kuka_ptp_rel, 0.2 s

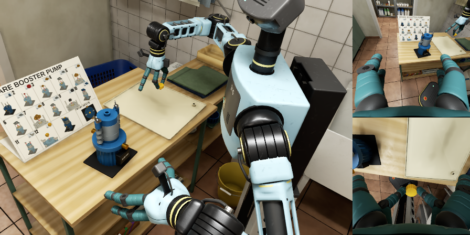R joints 73 84 -68 128 -89 95 -21, 366 -320 1031, 0 -1 -100, -43 -90 1, 112, tips 19 -92 115, 19 92 115, -19 18 130, -19 -18 131. L joints -20 40 66 132 -66 92 -116, 339 334 1183, 59 -68 -43, -73 -68 8, 112, tips 19 66 131, 19 -66 131, -19 -66 131, -19 66 131. Torso joints 743. Base. Camera 287 711 1670, -1 -78 -62, -100 -4 8

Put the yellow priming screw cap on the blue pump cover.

R: PTP_REL {A1 4.99, A2 -7.95, A3 -3.02, A4 -3.93, A5 0.20, A6 2.55, A7 -15.96}
L: PTP_REL {A1 0.06, A2 0.13, A3 0.06, A4 -0.03, A5 0.08, A6 0.01, A7 0.13}
SET_torso({t1 -0.8})
